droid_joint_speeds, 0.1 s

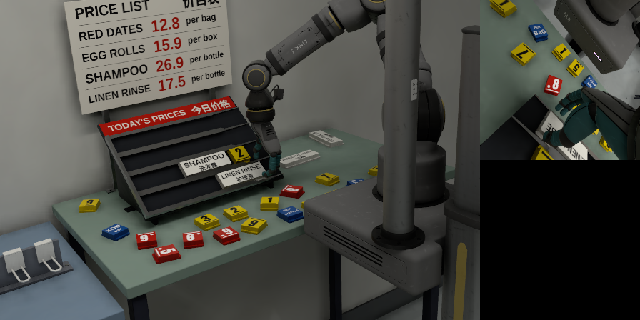R joints 37 36 69 116 143 -58 50, 406 126 72, 55 2 -84, -84 0 -55, 41, tips 13 12 104, 18 65 105, 4 66 105. Torso joints 512. Base. Camera -725 858 574, 81 -48 -34, -53 -85 -7

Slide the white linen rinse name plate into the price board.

[0.53, -0.10, 0.10, 0.06, -0.22, -0.71, -1.17, 0.33, -0.001, -0.011, 0.000, 0.000, 0.013, 0.000, 0.000, 0.013, 0.000, 0.000, 0.000, 0.000, 0.00]
